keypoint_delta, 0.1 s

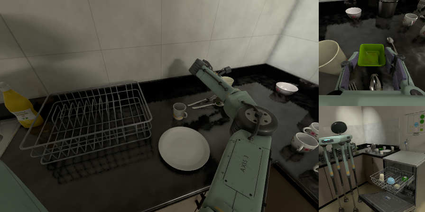R 389 401 609, 84 54 -2, -2 0 -100, 67. Base. Head 32 39. Camera 1341, 0 63 78, 100 0 0

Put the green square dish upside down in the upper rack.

R499499498499500499501500508 B500500500
